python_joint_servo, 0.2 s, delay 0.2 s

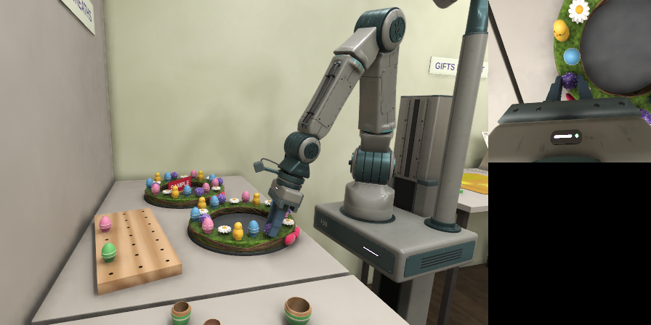R joints -43 14 -35 141 7 11 16, 429 46 54, 30 -6 -95, -22 -98 -1, 28. Torso joints 465. Base. Camera 752 642 358, -37 -91 -19, -93 37 3
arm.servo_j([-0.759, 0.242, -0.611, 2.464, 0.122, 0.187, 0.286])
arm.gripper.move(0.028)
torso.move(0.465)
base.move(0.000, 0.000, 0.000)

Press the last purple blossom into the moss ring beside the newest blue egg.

arm.servo_j([-0.779, 0.243, -0.633, 2.457, 0.108, 0.201, 0.298])
arm.gripper.move(0.040)
torso.move(0.466)
base.move(0.000, 0.000, 0.001)
